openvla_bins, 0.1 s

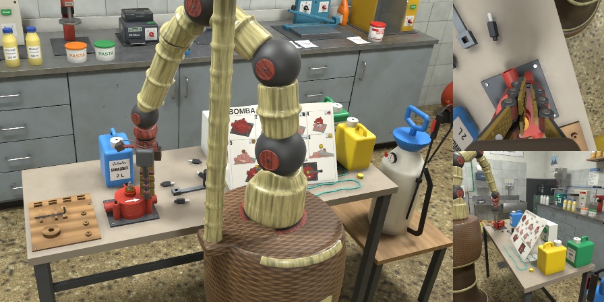R -256 132 1608, -6 86 50, 4 50 -86, 7. Base. Camera 1012, 6 -87 -50

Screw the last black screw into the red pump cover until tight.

128 128 128 129 130 128 43 128 128 128
